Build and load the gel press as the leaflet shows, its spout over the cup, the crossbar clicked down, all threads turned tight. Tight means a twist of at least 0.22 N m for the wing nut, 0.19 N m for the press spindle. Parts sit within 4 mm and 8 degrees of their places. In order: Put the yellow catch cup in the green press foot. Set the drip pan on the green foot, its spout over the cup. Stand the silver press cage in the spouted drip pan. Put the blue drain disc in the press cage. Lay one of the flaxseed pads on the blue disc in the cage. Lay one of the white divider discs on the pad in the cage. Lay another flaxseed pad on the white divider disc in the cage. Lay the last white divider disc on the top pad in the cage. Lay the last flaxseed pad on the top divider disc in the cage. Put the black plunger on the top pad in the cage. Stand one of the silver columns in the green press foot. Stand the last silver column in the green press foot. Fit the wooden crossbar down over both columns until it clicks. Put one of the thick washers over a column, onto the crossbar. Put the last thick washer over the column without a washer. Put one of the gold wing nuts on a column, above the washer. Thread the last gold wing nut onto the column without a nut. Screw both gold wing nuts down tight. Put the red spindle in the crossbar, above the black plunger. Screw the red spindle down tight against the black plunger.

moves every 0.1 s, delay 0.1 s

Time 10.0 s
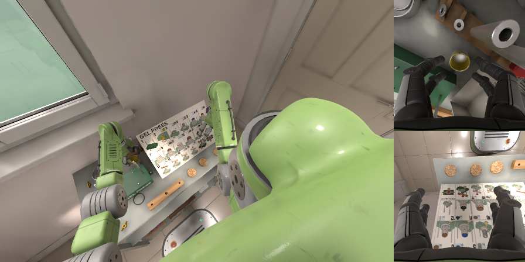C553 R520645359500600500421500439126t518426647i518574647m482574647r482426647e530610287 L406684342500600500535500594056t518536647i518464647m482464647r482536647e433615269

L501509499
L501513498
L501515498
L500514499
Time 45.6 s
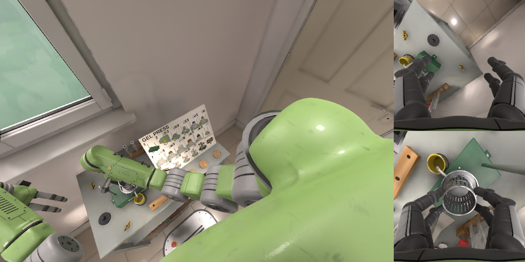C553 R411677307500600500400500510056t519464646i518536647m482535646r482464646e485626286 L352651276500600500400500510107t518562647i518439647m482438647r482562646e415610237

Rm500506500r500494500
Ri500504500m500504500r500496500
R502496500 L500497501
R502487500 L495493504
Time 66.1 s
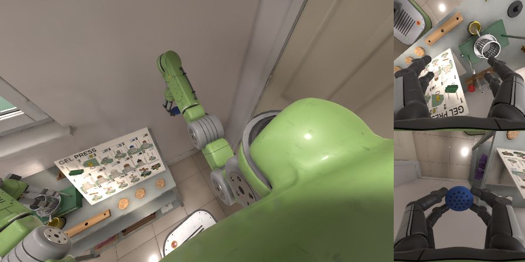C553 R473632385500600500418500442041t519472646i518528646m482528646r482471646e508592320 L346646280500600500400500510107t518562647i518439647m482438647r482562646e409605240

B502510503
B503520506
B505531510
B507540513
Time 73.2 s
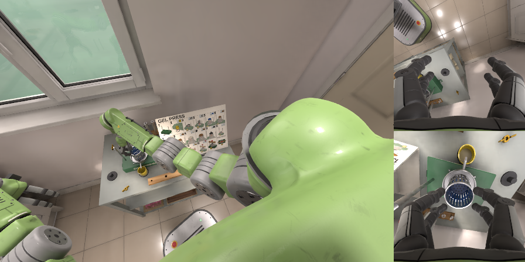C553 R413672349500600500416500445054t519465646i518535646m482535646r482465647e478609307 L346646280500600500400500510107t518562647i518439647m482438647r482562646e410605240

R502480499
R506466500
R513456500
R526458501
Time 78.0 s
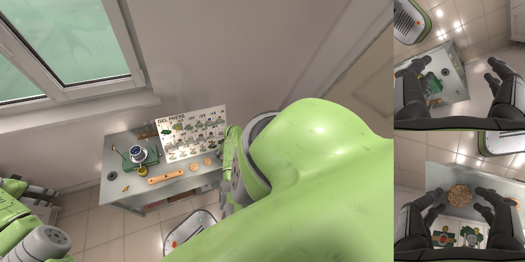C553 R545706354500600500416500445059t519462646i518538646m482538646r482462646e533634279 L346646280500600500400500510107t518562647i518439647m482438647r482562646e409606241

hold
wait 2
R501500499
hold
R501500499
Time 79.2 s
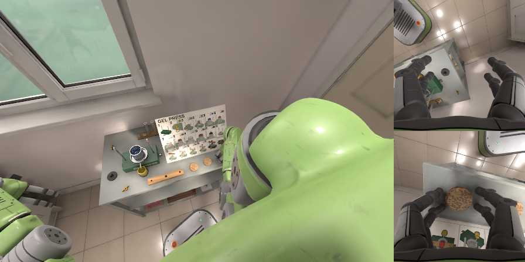C553 R545707354500600500416500445059t519462646i518537646m482537646r482462647e533634278 L346646280500600500400500510107t518562647i518439647m482438647r482562646e409606241

R500498501t500512500i500488500m500488500r500512500
R500500501t500512500i500488500m500488500r500512500
R500502500t500501500i500497500m500497500r500503500
R501502499t500503499i500493498m500494498r500506498
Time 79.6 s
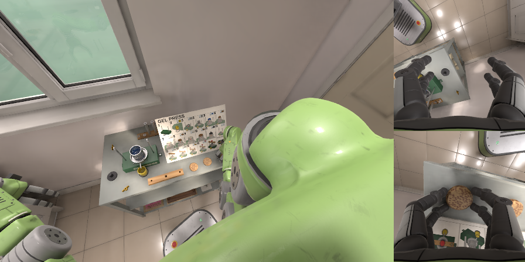C553 R545707354500600500416500445041t519472647i518529647m482528647r482472647e533634279 L346646280500600500400500510107t518562647i518439647m482438647r482562646e409606241

Rt500507498i500488497m500489497r500511497
Rt500509498i500487497m500488497r500512497
hold
R501500499
R500492499
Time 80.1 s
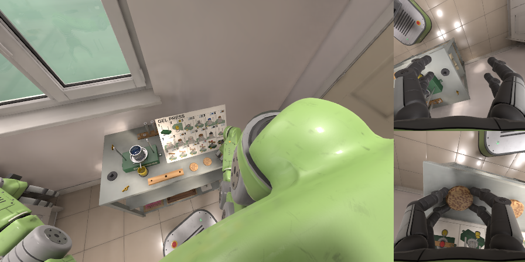C553 R545707354500600500416500445038t519473646i518527646m482527646r482473646e533634279 L346646280500600500400500510107t518562647i518439647m482438647r482562646e409606241

R499480499
R490466500
R478458499
R465461498
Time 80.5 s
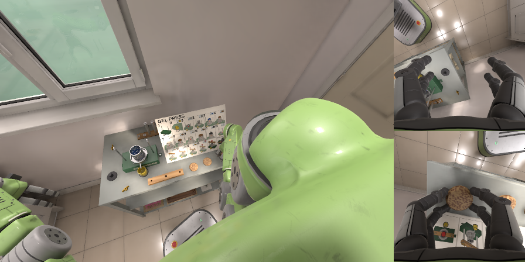C553 R542697354500600500416500445038t519473646i518527646m482527646r482473646e532631277 L346646280500600500400500510107t518562647i518439647m482438647r482562646e409606241

R455469498
R449475498
R447477498
R447478498
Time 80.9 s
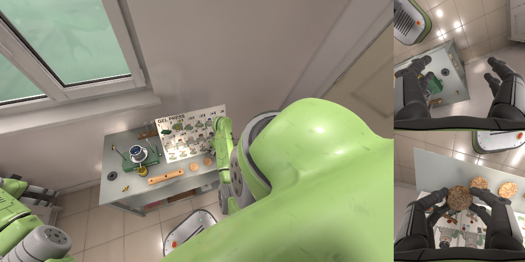C553 R521684353501600500416501445038t519473646i518527646m482527646r482473646e532629277 L346646280500600500400500510107t518562647i518439647m482438647r482562646e409606241

R447479498
R447479497
R447478497
R447478498
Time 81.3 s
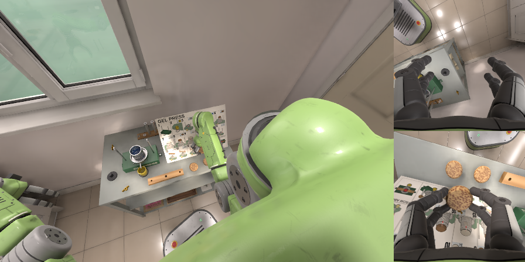C553 R502676352501600500416501445038t519473646i518527646m482527646r482473646e528627282 L346646280500600500400500510107t518562647i518439647m482438647r482562646e409606241

R446477498
R447477498
R448478498
R448478498
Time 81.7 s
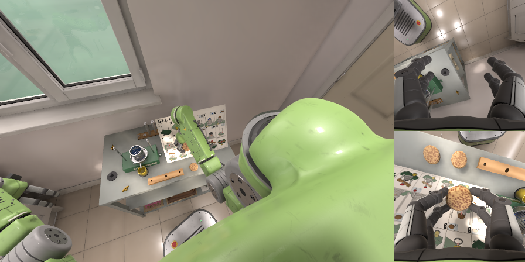C553 R480667352501600500416501445038t519473646i518527646m482527646r482473646e520623290 L346646280500600500400500510107t518562647i518439647m482438647r482562646e409606241

R448478498
R448477498
R448478497
R448478497
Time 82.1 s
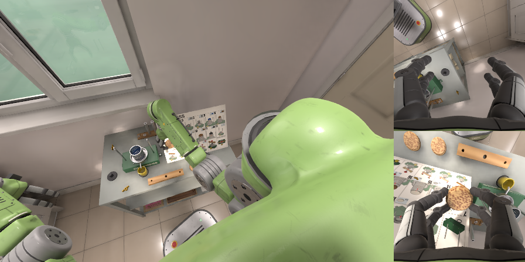C553 R458659351501600500416501445038t519473646i518527646m482527646r482473646e507617298 L346646280500600500400500510107t518562647i518439647m482438647r482562646e409606241

R448479498e464476516 Le499501501
R447485498
R446493497
R445502497
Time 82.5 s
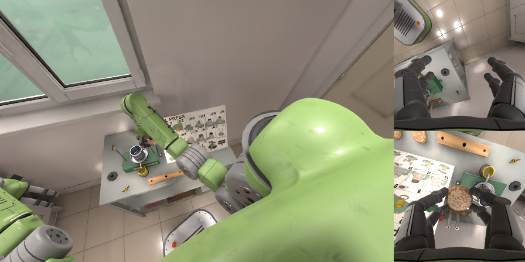C553 R436653350501600500416501445038t519473646i518527646m482527646r482473646e492609304 L346647280500600500400500510107t518562647i518439647m482438647r482562646e409607241

R447509498
R456522499
R468535499
R483539499
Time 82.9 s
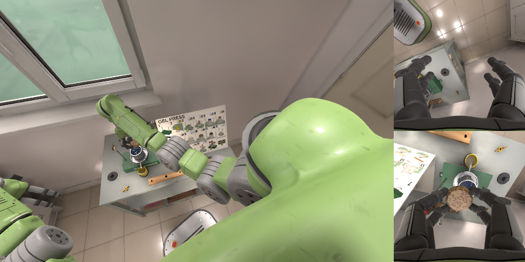C553 R415661349501600500416501445038t519473646i518527646m482527646r482473646e479607308 L346647280500600500400500510107t518562647i518439647m482438647r482562646e410607240

R495535500
R501523500
R503510501
hold
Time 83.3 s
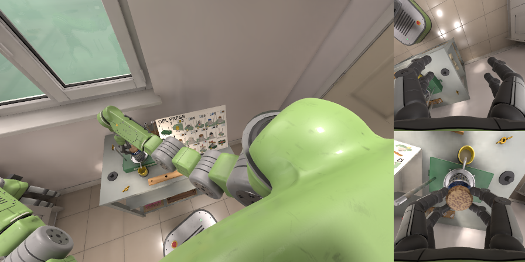C553 R412671349500600500416500445038t519473646i518527646m482527646r482473646e478610308 L346647280500600500400500510107t518562647i518439647m482438647r482562646e410607240

hold
hold
hold
hold
R502498500
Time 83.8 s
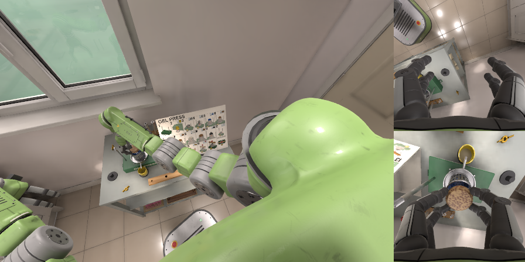C553 R412671349500600500416500445038t519473646i518527646m482527646r482473646e478610308 L346647280500600500400500510107t518562647i518439647m482438647r482562646e410607240

hold
R502498500
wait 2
R502503499
R502507499
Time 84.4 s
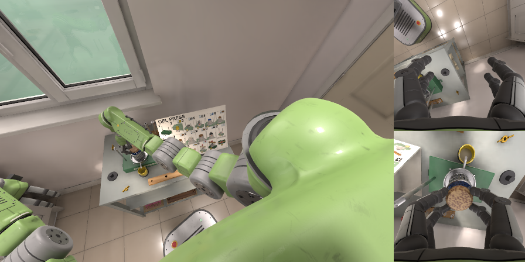C553 R412671349500600500416500445038t519473646i518527646m482527646r482473646e478610308 L346647280500600500400500510107t518562647i518439647m482438647r482562646e409607240

R502508499
R501506499
hold
hold
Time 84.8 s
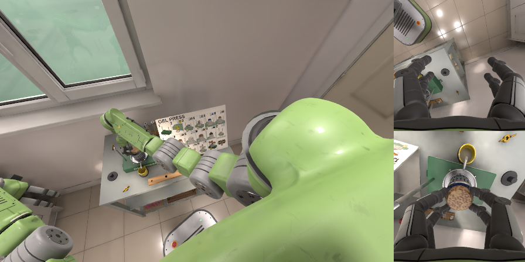C553 R412674349500600500416500445038t519473646i518527646m482527646r482473646e478611308 L346647280500600500400500510107t518562647i518439647m482438647r482562646e409607240

R502499500
hold
Rt499506498i500491498m500492498r500508498
Rt500502500i500497500m500497500r500503500
R502498499t500499500i500501500m500501500r500499500
Rt500499500i500501500m500501500r500499500
Rt500498500i500502500m500502500r500498500
R501498500t500498500i500502500m500502500r500498500
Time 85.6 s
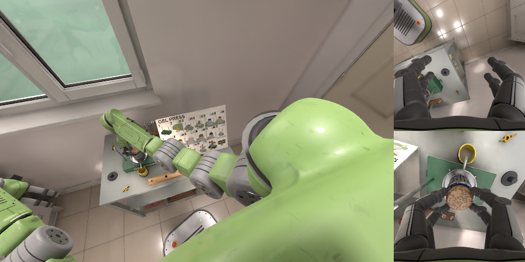C553 R413674349500600500416500445042t519471646i518529647m482529646r482471646e478611307 L346647280500600500400500510107t518562647i518439647m482438647r482562646e409607240

Rt500494500i500506500m500506500r500494500
Rt500495500
hold
hold
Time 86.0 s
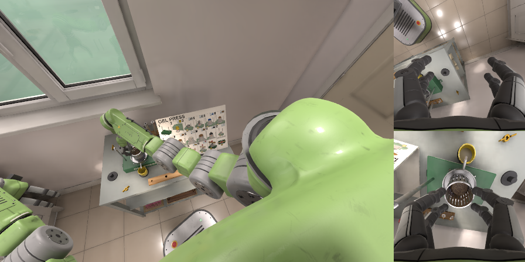C553 R412674349500600500416500445052t519466646i518534647m482533646r482466646e478611308 L346647280500600500400500510107t518562647i518439647m482438647r482562646e409607240

R503489498
R506478496
R513471487
R523473478
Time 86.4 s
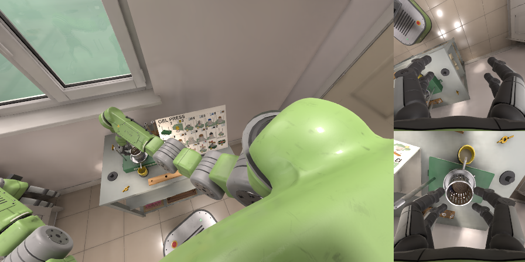C553 R414668348500600500416500445053t519465646i518535647m482534646r482466646e481611306 L346647280500600500400500510107t518562647i518439647m482438647r482562646e410607240

R533483473
R539495475
R539507487
R536512502
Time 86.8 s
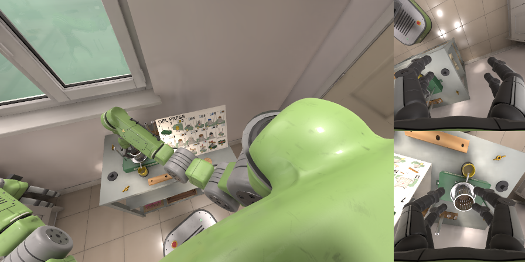C553 R426662339499600501416499445053t519465646i518535647m482534646r482465646e493618298 L346647280500600500400500510107t518562647i518439647m482438647r482562646e409607241

R527514515
R517511520
R508506515
hold
